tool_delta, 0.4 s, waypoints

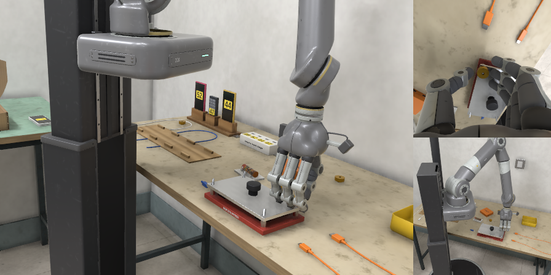R 228 393 871, 0 100 0, -68 0 -73, 37, tips 0 -31 176, 30 28 178, 0 29 178, -30 28 178. Base. Camera 458, 2 30 96, 100 -5 0

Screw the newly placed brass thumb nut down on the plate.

R499501500500499404499t500500500i500501500m500500500r500500500 B500500500
